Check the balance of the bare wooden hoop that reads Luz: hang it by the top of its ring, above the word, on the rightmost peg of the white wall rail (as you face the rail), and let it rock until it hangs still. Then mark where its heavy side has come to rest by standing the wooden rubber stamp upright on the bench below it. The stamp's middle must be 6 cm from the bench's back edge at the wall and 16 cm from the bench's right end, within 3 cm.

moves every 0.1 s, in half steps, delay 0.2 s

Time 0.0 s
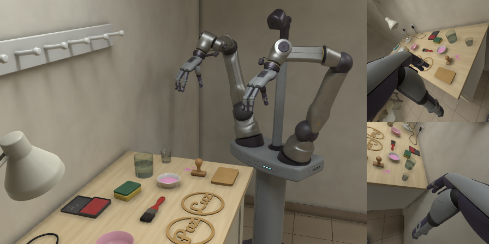C520 R508616710500600500421500439106t516488636i528615637m505616638r482616634 L574616625500600500578500563106t517512636i528385637m506384638r482384634

hold
L495508487503490503500
L490524465506476507500
L483538446511462510500
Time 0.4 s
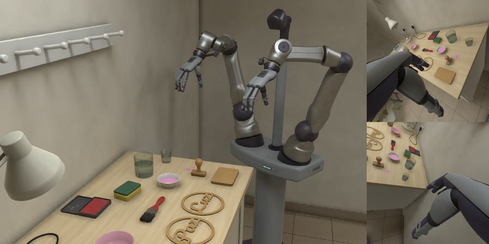C520 R508616710500600500421500439106t516488636i528615637m505616638r482616634 L574617624499600501576500565106t517512636i528385637m505384638r482384634

L479544437513454513500
L477548429514450515500
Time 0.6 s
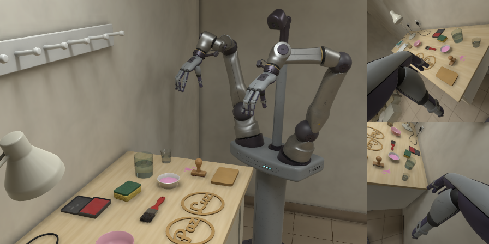C520 R508616710500600500421500439106t516488636i528615637m505616638r482616634 L572621618496600504567500574106t517512636i528385637m505384638r482384634

L477550429512448516500
L477552429512448516500
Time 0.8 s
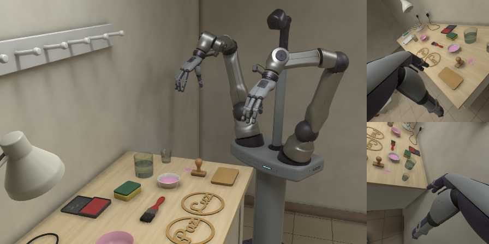C520 R508616710500600500421500439106t516488636i528615637m505616638r482616634 L569626611489599508552499586106t517512636i528385637m505384638r482384634

L478550431511448514500
L477550427514446515500
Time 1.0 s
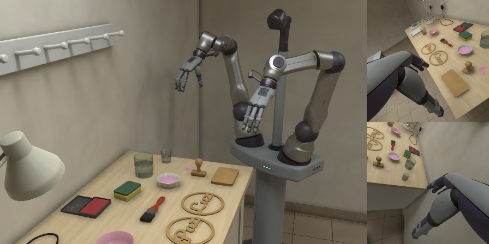C520 R508616710500600500421500439106t516488636i528615637m506616638r482616634 L567632603481598510534497594106t517512636i528385637m506384638r482384634

L475550430514448515500
L477550429512448516500
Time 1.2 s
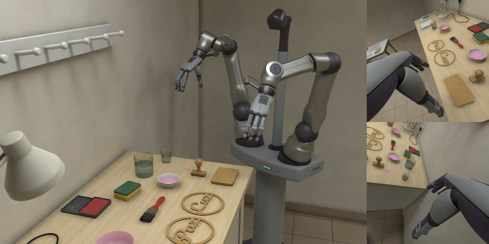C520 R508616710500600500421500439106t516488636i528615637m505616638r482616634 L564637595474596511515492599106t517512636i528385637m506384638r482384634

L475552430511446514500
L476550432512448516500
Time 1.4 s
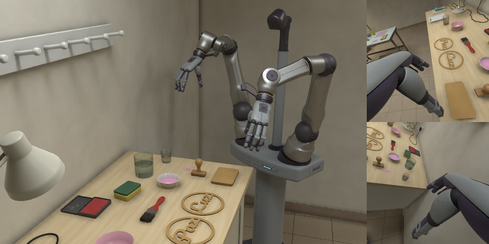C520 R508616710500600500421500439106t516488636i528615637m505616638r482616634 L561643588467594510496488599106t517512636i528385637m505384638r482384634

L476550432514448515500
L478550431514448515500
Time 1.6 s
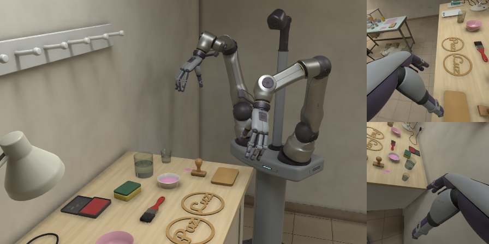C520 R508616710500600500421500439106t516488636i528615637m505616638r482616634 L558648580460591508478482596106t517512636i528385637m506384638r482384634

L476550434511448514500
L476552434511448514500
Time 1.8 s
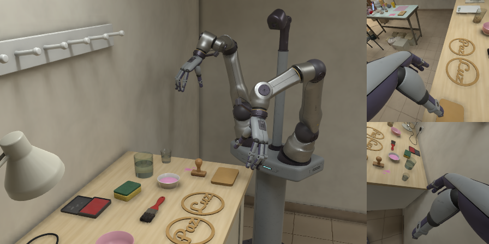C520 R508616710500600500421500439106t516488636i528615637m505616638r482616634 L555655571452588503457473586106t517512636i528385637m505384638r482384634

L474552432514448515500
L476550434514448515500
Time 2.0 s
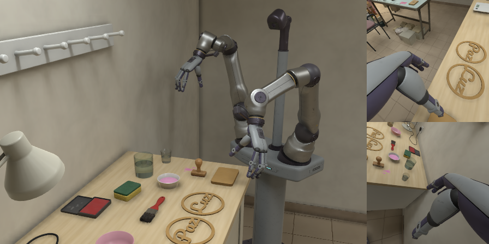C520 R508616710500600500421500439106t516488636i528615637m506616638r482616634 L552659565448586499446468578106t517512636i528385637m505384638r482384634

L474550434513450513500
L472552435513448513500
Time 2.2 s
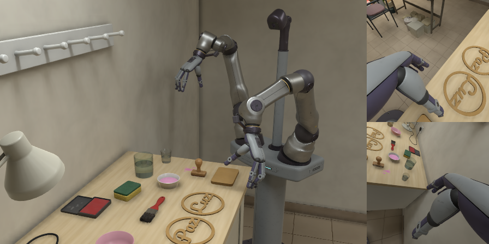C520 R508616710500600500421500439106t516488636i528615637m506616638r482616634 L550665557444583493434461564106t517512636i528385637m505384638r482384634

L473556437511450514500
L474562451509460512500
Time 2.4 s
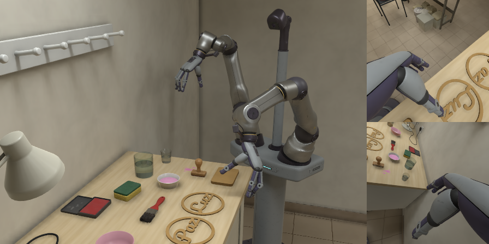C520 R508616710500600500421500439106t516488636i528615637m506616638r482616634 L547670550442580486425454547106t517512636i528385637m505384638r482384634

L478572468506474507500
L483568488503488503500
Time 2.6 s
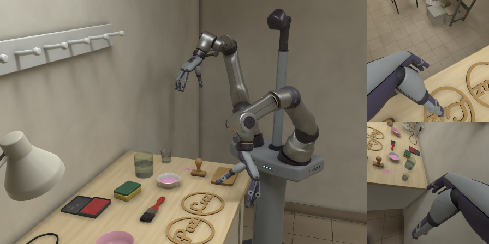C520 R508616710500600500421500439106t516488636i528615637m506616638r482616634 L544677544441578480421449533106t517512636i528385637m506384638r482384634

L485558497500496502500
L492538502
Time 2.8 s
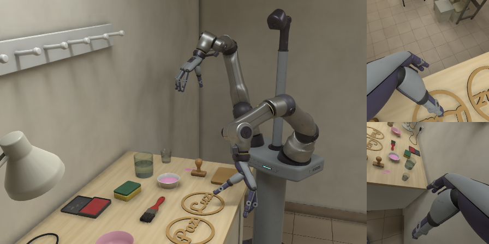C520 R508616710500600500421500439106t516488636i528615637m506616638r482616634 L542685542441578478420447528106t517512636i528385637m506384638r482384634

L497516503
hold
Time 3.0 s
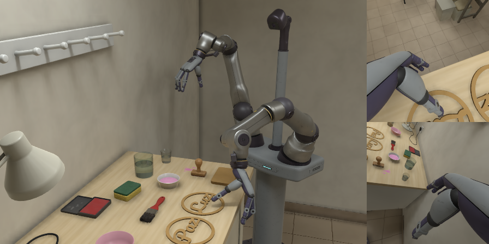C520 R508616710500600500421500439106t516488636i528615637m506616638r482616634 L541690542441578478420447528106t517512636i528385637m506384638r482384634

hold
hold
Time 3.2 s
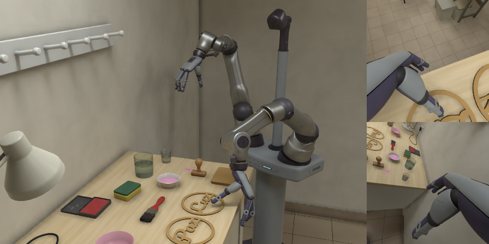C520 R508616710500600500421500439106t516488636i528615637m505616638r482616634 L541690542441578478420447528106t517512636i528385637m505384638r482384634

hold
L500500500
L503504497
L505508497
L505510497
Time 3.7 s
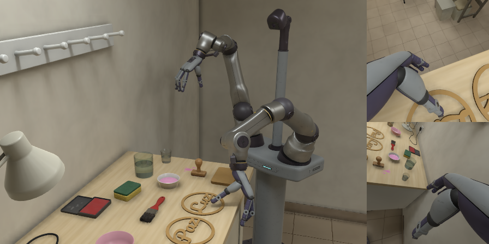C520 R508616710500600500421500439106t516488636i528615637m505616638r482616634 L541690542441578478420447528106t517512636i528385637m506384638r482384634

L506510499
L506510499
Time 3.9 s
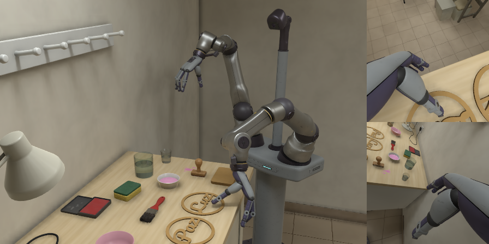C520 R508616710500600500421500439106t516488636i528615637m505616638r482616634 L542691542441577478420447528106t517512636i528385637m506384638r482384634

L504508499
L502510500
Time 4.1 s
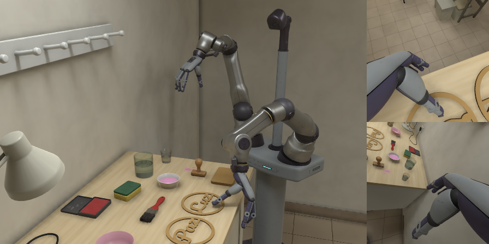C520 R508616710500600500421500439106t516488636i528615637m505616638r482616634 L542692542441578478420447528106t517512636i528385637m506384638r482384634

L502512500
L500514500
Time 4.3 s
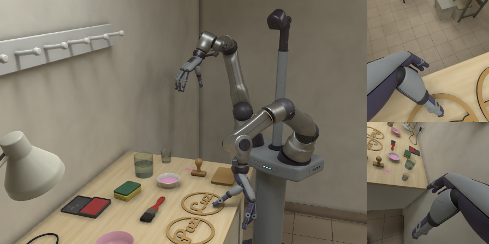C520 R508616710500600500421500439106t516488636i528615637m506616638r482616634 L543693542441577478420447528106t517512636i528385637m505384638r482384634

L500500500
hold
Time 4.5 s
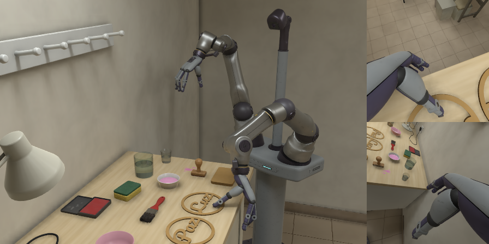C520 R508616710500600500421500439106t516488636i528615637m506616638r482616634 L543694541441577478420447528106t517514635i528385637m505384638r482384634

Lt499497501
Lt500499500
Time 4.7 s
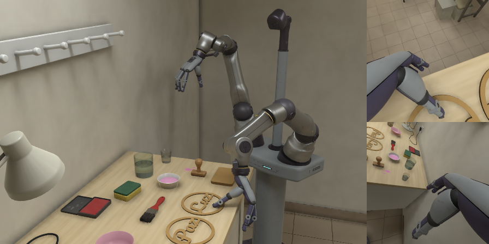C520 R508616710500600500421500439106t516488636i528615637m506616638r482616634 L543694541441577478420447528106t517514635i528385637m506384638r482384634

hold
hold
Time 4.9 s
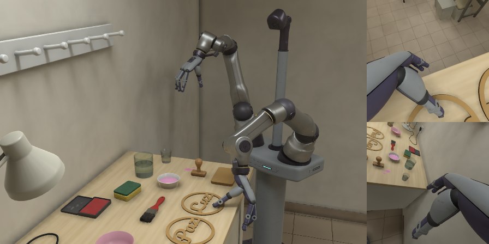C520 R508616710500600500421500439106t516488636i528615637m506616638r482616634 L543694541441577478420447528106t517513635i528385637m506384638r482384634

L502500500
L515500494t499499501
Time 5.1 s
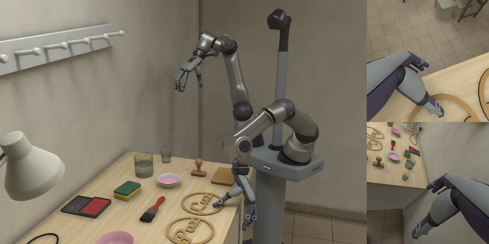C520 R508616710500600500421500439106t516488636i528615637m506616638r482616634 L543694541441577478420447528106t517513635i528385637m506384638r482384634

L532500488
L547500483t499498501
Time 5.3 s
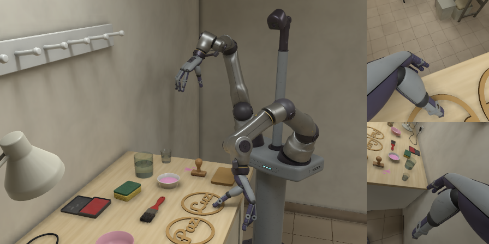C520 R508616710500600500421500439106t516488636i528615637m505616638r482616634 L543694541441577478420447528106t517513635i528385637m506384638r482384634

L555500481
L560500478t500497501
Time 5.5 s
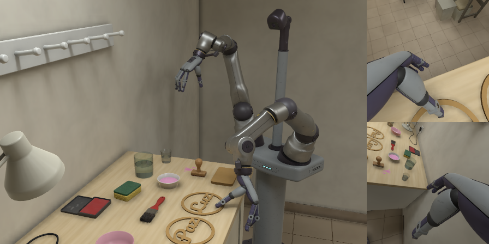C520 R508616710500600500421500439106t516488636i528615637m505616638r482616634 L547694540441577478420447528106t516514635i528385637m505384638r482384634

L559500480
L550502484
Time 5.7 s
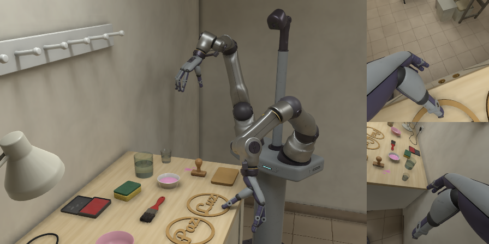C520 R508616710500600500421500439106t516488636i528615637m506616638r482616634 L556694537441577478420447528106t516513635i528385637m505384638r482384634

L540502486
L532500488
